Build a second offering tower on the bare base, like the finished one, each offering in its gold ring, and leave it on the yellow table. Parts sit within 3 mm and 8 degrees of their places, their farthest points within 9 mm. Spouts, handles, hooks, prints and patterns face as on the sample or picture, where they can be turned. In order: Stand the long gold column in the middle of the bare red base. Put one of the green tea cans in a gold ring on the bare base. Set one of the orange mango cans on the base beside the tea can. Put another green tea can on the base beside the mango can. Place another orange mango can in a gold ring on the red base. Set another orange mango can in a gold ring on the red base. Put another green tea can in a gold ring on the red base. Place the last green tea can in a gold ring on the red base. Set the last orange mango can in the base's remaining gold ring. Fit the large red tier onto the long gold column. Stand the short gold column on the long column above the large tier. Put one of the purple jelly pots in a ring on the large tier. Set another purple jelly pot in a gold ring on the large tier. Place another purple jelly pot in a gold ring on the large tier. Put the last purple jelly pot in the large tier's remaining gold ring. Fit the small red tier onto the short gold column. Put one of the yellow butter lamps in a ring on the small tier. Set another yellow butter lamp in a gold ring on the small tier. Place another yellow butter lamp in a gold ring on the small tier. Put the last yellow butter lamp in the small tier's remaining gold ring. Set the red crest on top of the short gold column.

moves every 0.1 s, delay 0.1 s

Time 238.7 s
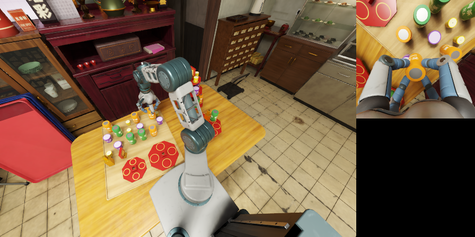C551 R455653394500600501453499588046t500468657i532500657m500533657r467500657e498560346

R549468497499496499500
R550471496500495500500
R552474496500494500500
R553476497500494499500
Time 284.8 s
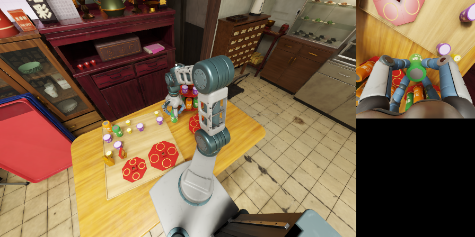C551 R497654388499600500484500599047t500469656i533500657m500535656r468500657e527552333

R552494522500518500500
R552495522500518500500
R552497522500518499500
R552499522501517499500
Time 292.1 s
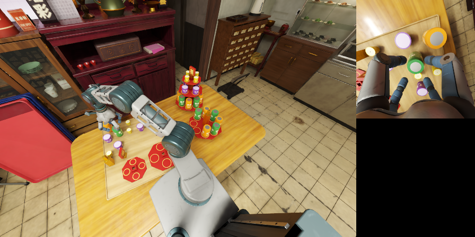C551 R391669369500600500561500579066t500458657i543500658m500542658r458500657e452579339

hold
hold
R500506500
R500511500
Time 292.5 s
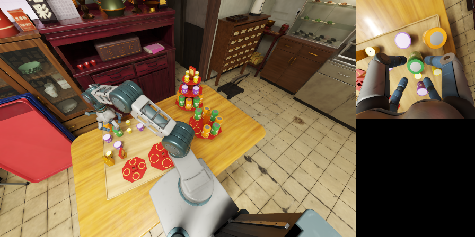C551 R391669369500600500561500579066t500458657i543500658m500542658r458500657e452579339

R500514500
R500514500i499500500m500499500
R500512500t500503500i494500499m500494499r505500499
R500509500t500502500i498500500m500498500r502500500
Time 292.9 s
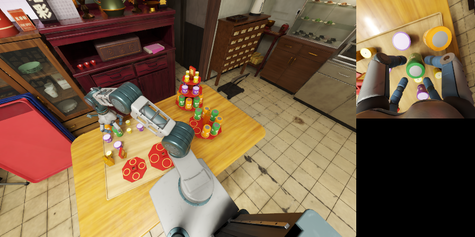C551 R391675369500600500561500579065t500458657i542500658m500542658r458500657e451581340

R500504500t500503500i494500499m500494499r506500499
Rt500500501i501500500m500501500r500500501
hold
Rt500505500i496500500m500496500r504500500
Ri496500501m500496501r505500500
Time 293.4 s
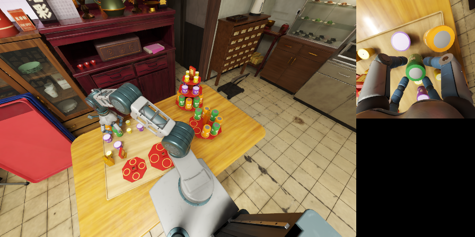C551 R391676369500600500561500579060t500460658i539500657m500539657r461500658e450582340

Rt500506500r505500500
Rt500505500i496500500m500495500r505500500
Rt500505500i494500500m500494500r505500500
Rt500500499m500497500r501500500
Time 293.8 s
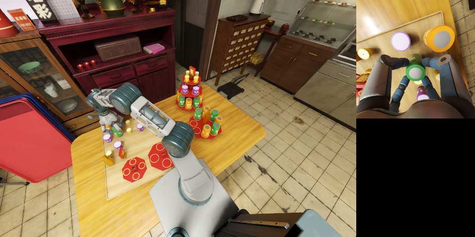C551 R391676369500600500561500579049t500467658i534500658m500534658r466500658e450582340

Rt500503498i496500498m500495498r504500498
Rt500507497i490500496m500489496r510500496
Rt500511497i485500494m500484494r516500494
Rt500511497i484500494m500483494r516500494
Ri485500494
hold
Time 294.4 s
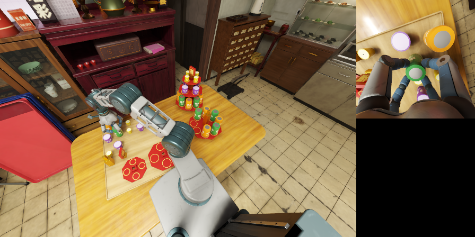C551 R391676369500600500561500579046t500468657i533500657m500533658r467500657e450582340

hold
R500496500
R501490500
R504479500
R508470500
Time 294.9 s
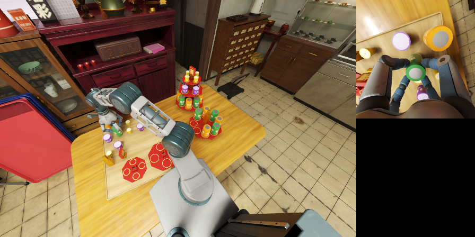C551 R392674369500600500561500579046t500468657i533500657m500533658r467500657e451581340

R518461501500501500500
R530458501500502500500
R541463502500504500500e541471498
R549471502499505500500
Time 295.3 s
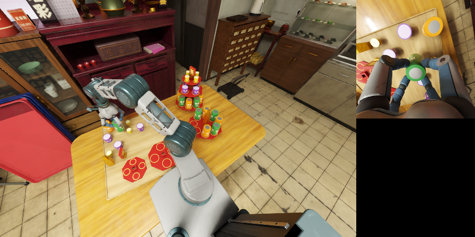C551 R401658370499600501563500578046t500468657i533500657m500533658r467500657e460571338

R554480502499507500500
R556487501499508499500
R557492501499508499500
R557495502500509499500
